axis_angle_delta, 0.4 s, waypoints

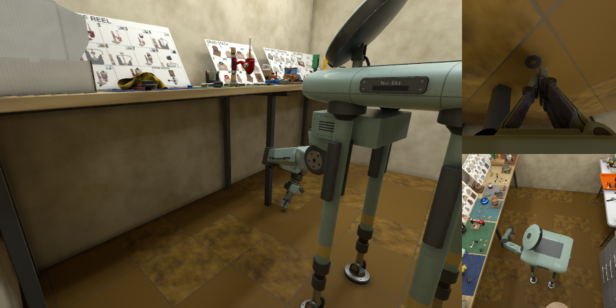R 649 -286 51, 9 44 -89, -85 50 17, 0. Base. Camera -223 732 802, 78 -55 -30, -58 -81 -2

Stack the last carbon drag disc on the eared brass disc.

position: -0.3 0.0 0.0; rotation: -0.45 -0.87 0.21 7.8; gripper: 1.2
base: 0.0 0.0 0.0
